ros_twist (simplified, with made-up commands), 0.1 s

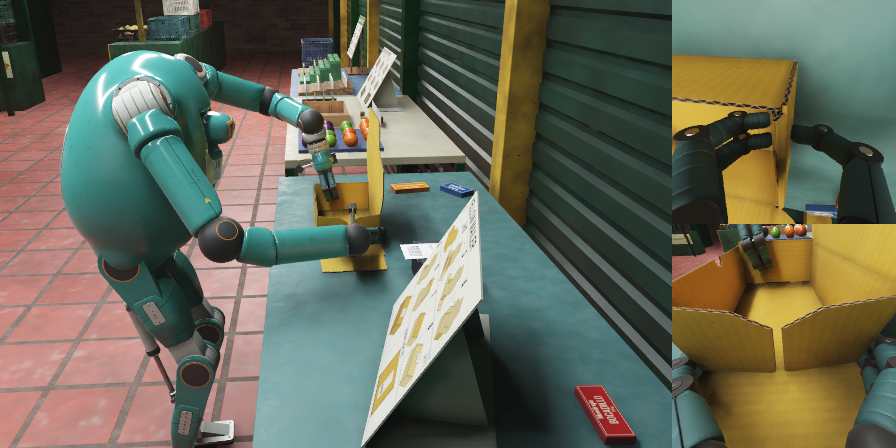R 484 -97 796, 4 93 -37, 100 -4 3, 126, tips 0 -94 132, 12 87 137, -12 84 140. L 457 134 818, 25 -15 -96, 5 99 -14, 16, tips 0 14 126, 12 -20 131, -12 -18 130. Base. Camera 348 -1523 1410, 6 92 -37, 100 -7 -1

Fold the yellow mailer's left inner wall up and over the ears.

right_twist: {linear: {x: -0.002, y: 0.003, z: 0.000}, angular: {x: 0.00, y: 0.00, z: 0.00}}
right_gripper: {position: 0.126}
right_thumb: {thumb_x: 0.000, thumb_y: 0.000, thumb_z: 0.000}
right_index: {index_x: 0.000, index_y: 0.000, index_z: 0.000}
right_middle: {middle_x: 0.000, middle_y: 0.000, middle_z: 0.000}
left_twist: {linear: {x: 0.000, y: 0.000, z: 0.000}, angular: {x: 0.00, y: 0.00, z: 0.00}}
left_gripper: {position: 0.001}
left_thumb: {thumb_x: 0.000, thumb_y: 0.000, thumb_z: 0.000}
left_index: {index_x: 0.000, index_y: 0.000, index_z: 0.000}
left_middle: {middle_x: 0.000, middle_y: 0.000, middle_z: 0.000}
cmd_vel: {linear: {x: 0.000, y: 0.000}, angular: {z: 0.00}}
